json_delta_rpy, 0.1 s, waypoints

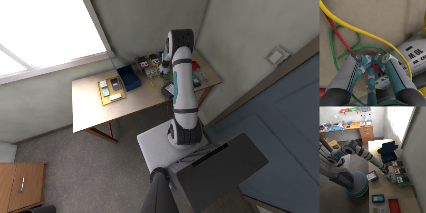R 679 -220 876, 27 -7 -96, 93 -25 28, 14, tips 0 -12 144, 8 -4 143, 13 6 145, -15 13 144, -9 -5 144. Base. Camera -1 157 1666, 42 -21 -89, -44 -90 0

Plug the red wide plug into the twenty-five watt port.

{"arm": {"position": {"x": 5.9, "y": -0.8, "z": 4.1}, "rotation": {"roll": -0.3, "pitch": -0.9, "yaw": -0.1}, "grip": 0.01, "thumb": {"thumb_x": 0.0, "thumb_y": 4.9, "thumb_z": -3.0}, "index": {"index_x": -5.4, "index_y": 3.3, "index_z": -3.6}, "middle": {"middle_x": -11.4, "middle_y": -4.7, "middle_z": -5.5}, "ring": {"ring_x": 8.3, "ring_y": -3.7, "ring_z": -3.8}, "little": {"little_x": 7.5, "little_y": 4.7, "little_z": -4.8}}, "base": {"forward": 0.1, "left": -0.1, "turn_left": 0.0}}
